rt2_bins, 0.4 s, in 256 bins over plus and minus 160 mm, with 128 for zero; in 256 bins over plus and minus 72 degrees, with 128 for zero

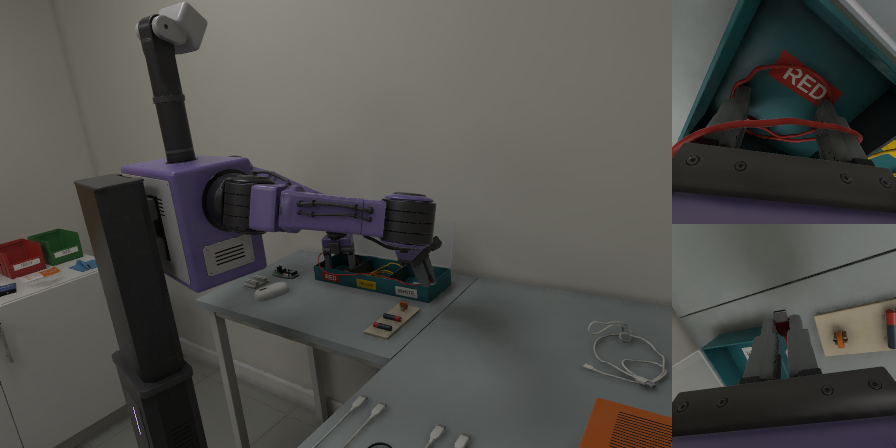R 527 -266 88, 30 -7 -95, -95 -5 -29, 14. L 546 115 18, 0 0 -100, 58 -81 0, 67. Base. Camera -336 -1012 573, 60 76 -26, 76 -64 -12

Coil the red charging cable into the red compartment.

0 125 155 127 132 130 130 254 131 125 128 128 128 45 62 128 128 128
